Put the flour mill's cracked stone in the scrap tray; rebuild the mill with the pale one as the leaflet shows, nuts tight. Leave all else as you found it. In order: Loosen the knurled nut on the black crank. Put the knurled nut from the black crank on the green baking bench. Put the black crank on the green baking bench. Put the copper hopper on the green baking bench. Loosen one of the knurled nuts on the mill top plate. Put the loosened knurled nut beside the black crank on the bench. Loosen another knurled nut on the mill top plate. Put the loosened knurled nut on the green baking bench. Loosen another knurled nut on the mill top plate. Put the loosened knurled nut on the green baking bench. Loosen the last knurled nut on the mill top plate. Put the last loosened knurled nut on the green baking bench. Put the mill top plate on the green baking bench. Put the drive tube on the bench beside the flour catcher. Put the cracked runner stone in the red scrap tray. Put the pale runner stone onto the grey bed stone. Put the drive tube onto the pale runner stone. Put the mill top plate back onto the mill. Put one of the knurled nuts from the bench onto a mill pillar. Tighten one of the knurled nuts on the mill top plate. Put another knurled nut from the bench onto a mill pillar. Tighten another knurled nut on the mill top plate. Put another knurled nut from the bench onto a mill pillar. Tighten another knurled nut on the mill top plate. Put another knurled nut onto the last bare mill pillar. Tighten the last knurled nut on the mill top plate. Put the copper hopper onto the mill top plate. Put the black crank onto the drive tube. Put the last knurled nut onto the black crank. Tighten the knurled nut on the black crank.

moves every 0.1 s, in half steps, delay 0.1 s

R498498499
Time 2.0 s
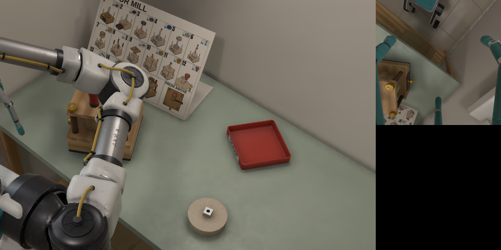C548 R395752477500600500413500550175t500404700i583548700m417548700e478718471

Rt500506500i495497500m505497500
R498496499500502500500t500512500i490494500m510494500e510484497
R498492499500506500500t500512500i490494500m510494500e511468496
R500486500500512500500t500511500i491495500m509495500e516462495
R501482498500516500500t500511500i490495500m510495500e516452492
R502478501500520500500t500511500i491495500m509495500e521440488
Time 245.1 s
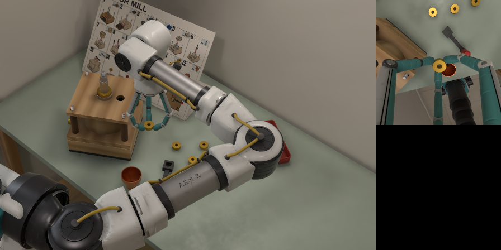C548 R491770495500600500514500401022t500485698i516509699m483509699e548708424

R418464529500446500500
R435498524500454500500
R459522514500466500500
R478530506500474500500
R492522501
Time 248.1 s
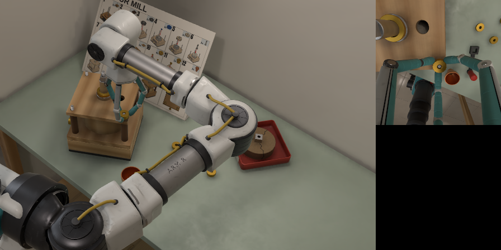C548 R475774505500600500575500434022t500486699i515510699m483510699e538712439

hold
Ri483492494m519492493
hold
hold
R498498499500546500500
R497498500500594500500
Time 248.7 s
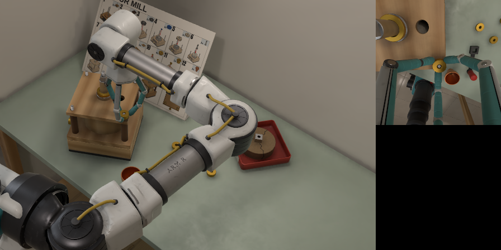C548 R475774505500600500574500433022t500485699i515510699m483509699e538712439

R497498500500628500500
R497500500500636500500
R496500499500638500500t500506498i485496495m516492494e498484499
R496498499500640500500t500503499i487497496m514493495
R496498499500640500500t500505498i484497495m515491494
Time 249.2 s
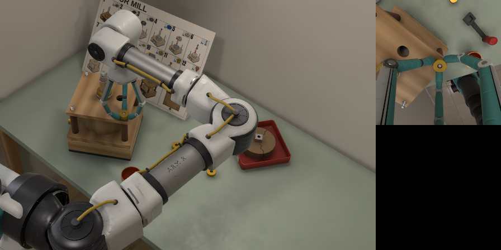C548 R475774505500600500490500400022t500485699i517509699m485511699e538710438

R496500499500640500500t500507498i481495494m515490494e500484497
R496500499500640500500t500509497i479494493m516489494
R496498499500640500500m515490494
R494498501500640500500e497480498
R494498501500640500500t500510497m514490494
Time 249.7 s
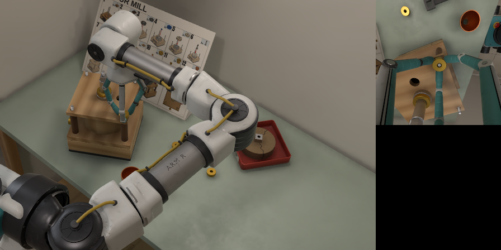C548 R476774505500600500409500459022t500484699i517509699m486510698e538706438

R494498501500640500500
R494500501500640500500e498480496
R493500502502640501500
R493498502502640501500t500512497i481495494m513491495
R495498504502640501500e499482494
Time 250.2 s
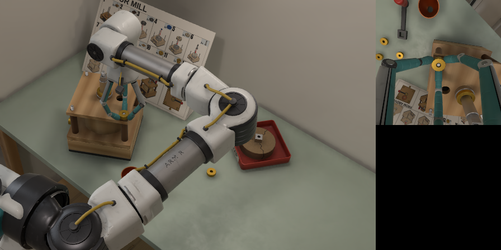C548 R475774504500600500419500559022t500482699i516509698m486508698e537701437

R495498504500640500500
R495498504500640500500t500513496i484495494m514494495e496476495
R495500504500640500500
R496500502502640501500i486494495e496474492
R496500502503640500500
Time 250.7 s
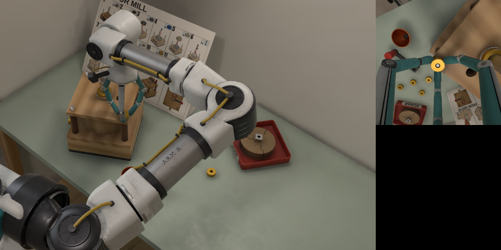C548 R475774504500600499510501599022t500482699i514509698m484507698e536696437

R496498502503638500500
R496500502500638500500e493470492
R498500503500640500500t500513496i487492495m516492495
R498498503500640500500
R496498502501640498500
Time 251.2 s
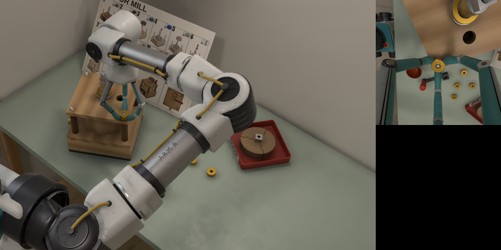C548 R475775504500600499591500541022t500483699i514509698m483509698e534689436

R498500503501632498500e489472494
R496500502503594500500
Ri488490495m517490494
hold
R499498502500504500500
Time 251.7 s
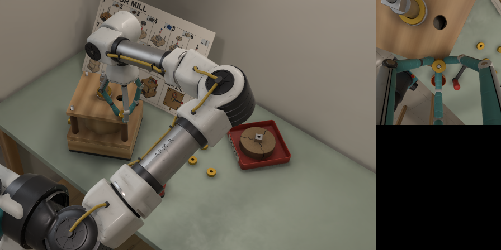C548 R475775504500600500596500471022t500484698i515510698m484510698e532684435

hold
hold
hold
R497498500500500500500
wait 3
Rt500506498i492493497m509493497
R498500503501492498500t500501500i499499500m502499500
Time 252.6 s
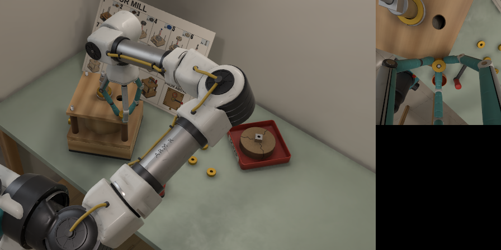C548 R475774504500600500595500469022t500484699i515509698m484510698e532684435

R498500503501450498500t500499500i501500500m499500500
R499500502500402500500t500499500i501501500m499501500
R499500502500368500500t500498500i502501500m499501500e519538502
R498498499500356500500t500497500i503502500
R497496498500352500500t500497500m499502499e514532501
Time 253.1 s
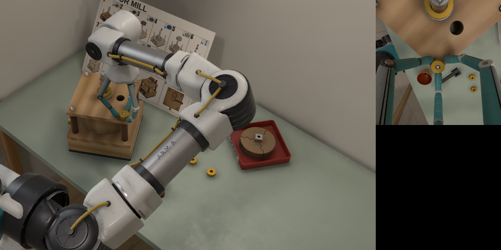C548 R475775505500600500597500525028t500481699i517511699m481511699e533688435

R497496498500350500500m498502499
R498498499500350500500t500498500m499501500e514532501
R500500497500350500500t500498500i501500500
R498498499500350500500t500497501i502500501m500500501e512532501
R497498498500350500500m499500501
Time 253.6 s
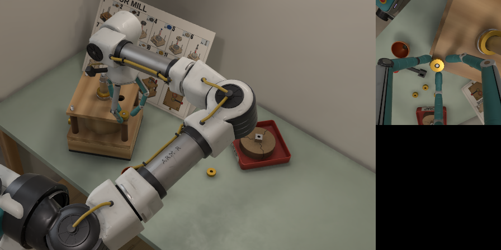C548 R475775505500600500520500598034t500477699i519512699m480513699e536695436

R497496498500352500500e509528502
R497498498500352500500i501501500
R498498499500350500500e504526505
R498498499501350498500
R498498499501350498500e503520502
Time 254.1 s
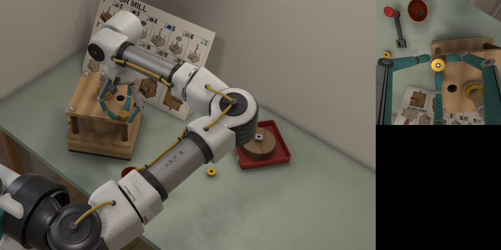C548 R475775504499600500420500561037t500475700i522513699m478513700e537701437

R497498498501350498500
R498498499500350500500
R498498499500352500500e502522504
R498498499500352500500
R498498499501350498500
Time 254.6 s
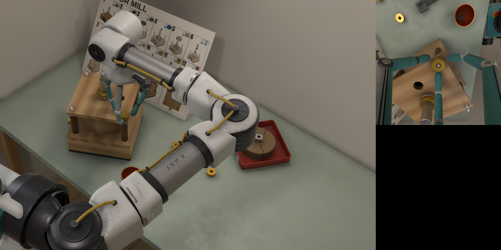C548 R476774504499600500411499455037t500475700i522513699m478513700e538706437

R497498498501350498500e504524501
R497498498501358498500t500504500i498499500m503498500
R496496499500400500500t500506500i496497500m505497500
R496498499500454500500t500506500
R498498499500530500500t500505500i496498500m505497500e502496497
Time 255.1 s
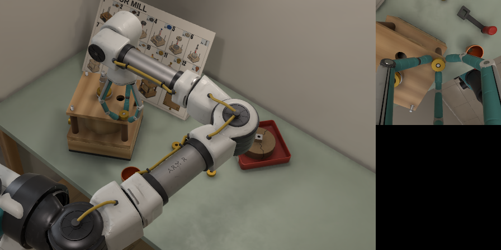C548 R475774504500600500486500401029t500480700i519511699m482511700e539710438

R498498499500592500500t500501500i496498500
R498498499500630500500t500505498i495497499m506496498e502482494
R498498499500644500500t500510496i491495496m511493495
R498498499500648500500t500515495i485492494m516489493
R498498499498650499500i484492494m516488493e498478496
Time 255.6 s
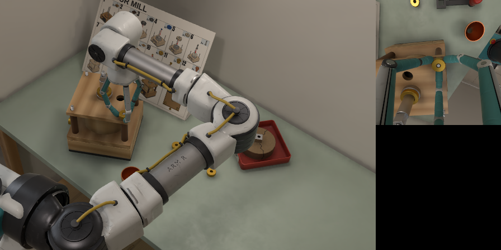C548 R476774504500600500423500436023t500483699i516509699m485510699e539708437

R497496498498650499500
R496496499500650500500m515487493
R497498498500650500500e500478493
R498498499500650500500
R498496499500650500500
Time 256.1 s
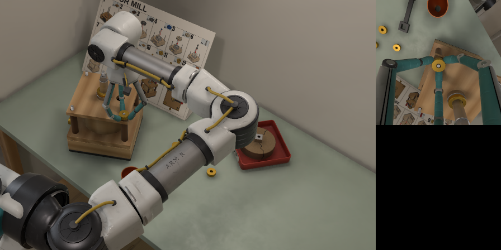C548 R476775504500600500409500541022t500483699i515509699m485510699e538703437

R497496500500650500500e495476496
R497496500500650500500
R498496499500650500500e496468492
R498498499500650500500
R498496499500650500500
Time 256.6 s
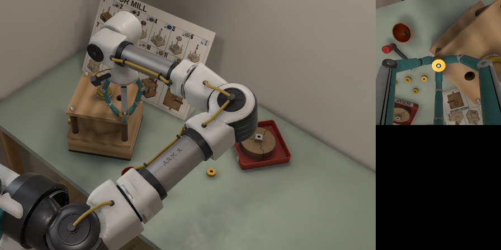C548 R475775504500600500498500600022t500483699i516509699m486510699e537697436

R498496499500650500500e494474495
R498496499500650500500
R498496499500650500500e490466493
R498498499500650500500
R498496499500650500500i484493494m514487494
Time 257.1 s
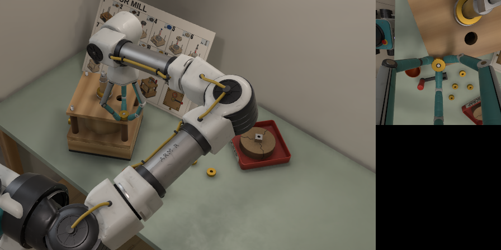C548 R475775504500600500589500546022t500483699i516508699m486510699e535691435

R498496499500640500500e489470494
R498496499501600498500
hold
hold
R498496499498504499500t500511497i488494496m512489495
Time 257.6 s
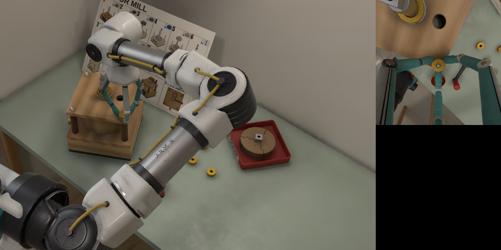C548 R475775504500600500596500471022t500483699i515509699m485509699e533685434

Rt500510497i490495497m510490496
Rt500512496i488494496m512490495
Rt500514496i486493495m514489494
Rt500507498i493497498m507494497
R497498498500502500500t500499500i501500500m500500501
R497498498500476500500i501501500m499500500
R497498498500428500500t500499500i501501500m499501500
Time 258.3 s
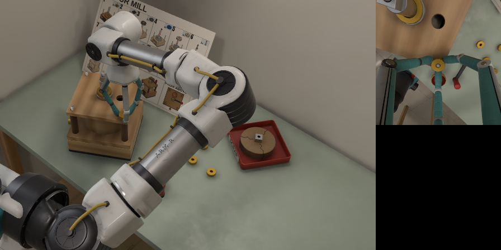C548 R476775504500600500595500470024t500481699i516509699m484509699e532684434

R498498499500384500500t500498500i501501500m498501500e514528501
R498498499500360500500t500497500i502501500m497502500
R498498499500352500500i502501500
R497498500500350500500e514538505
R497498500500350500500
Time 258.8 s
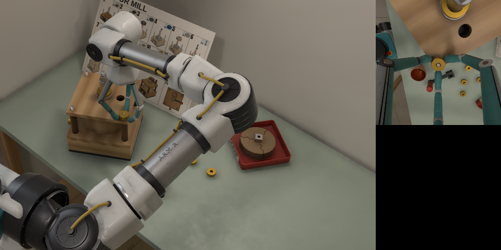C548 R476774504500600500589500546031t500478700i518511699m481511700e535690435

R497498500500352500500i501500500e510530503
R496498499500352500500
R497498498500350500500
R496498499500350500500e508528503
R497498498500350500500
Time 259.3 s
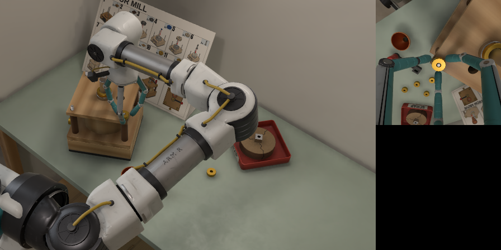C548 R476774504500600500498500600032t500477700i520511699m480511700e537697436

R497498500500350500500
R497498500500350500500e505526504
R497498500501352498500
R497498500501352498500
R497498498501350498500e503522502
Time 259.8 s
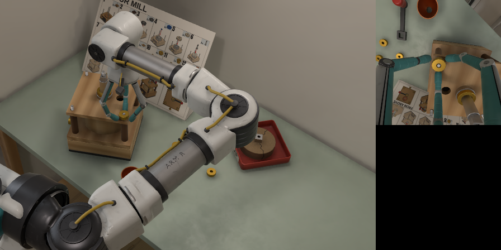C548 R476775504499600500409499541032t500477700i520511699m480511700e538702436

R498498499500350500500
R498498499500350500500
R498498499500352500500
R497498500500350500500e503520502
R497498500501350498500
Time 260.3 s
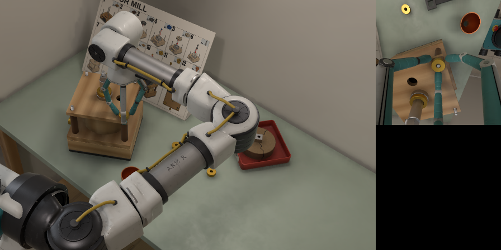C548 R476775504499600500423499436032t500477700i520511699m480511700e538708437

R496498499501376498500t500505500i496498500m505498500
R496498499501424498500
R497498498500492500500t500505500m504498500
R497498498500564500500t500502499m503498499e500488497
R498498499500614500500t500506498i493496498m508495497
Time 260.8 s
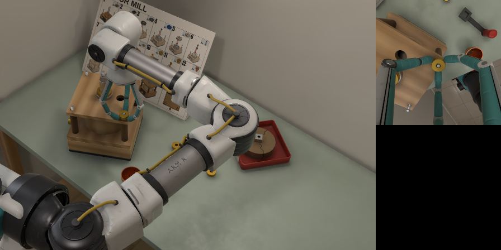C548 R476775504500600500487500401025t500481700i517510699m483510700e538710438

R498498499500640500500t500510496i488494496m512493495
R498498499500648500500i489494496m512492496e502484494
R498498499500650500500t500511496i488493495m513491495
R498498499500650500500t500511496i486492494m514489494e498478496
R497498498500650500500t500512496i485491494m516488493
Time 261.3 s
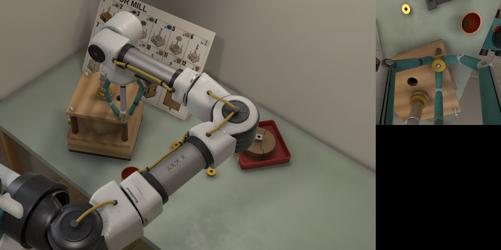C548 R476775504500600500411500455022t500483698i515509699m485510699e538706437

R498496499500650500500
R498496499500650500500e498480496
R498496499500650500500
R498496499500650500500e495474496
R498498499500650500500
